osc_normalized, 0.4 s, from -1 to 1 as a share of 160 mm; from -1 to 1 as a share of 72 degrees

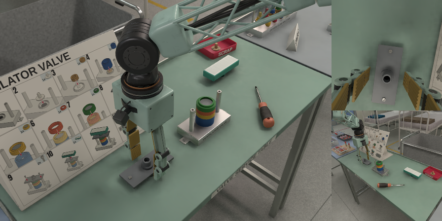R 840 666 35, -1 0 -100, 100 -1 -1, 82. Camera 379 1066 736, 53 -54 -66, -71 -70 0

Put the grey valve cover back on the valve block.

[0.002, 0.001, -0.020, 0.000, 0.000, 0.000, 0.07]
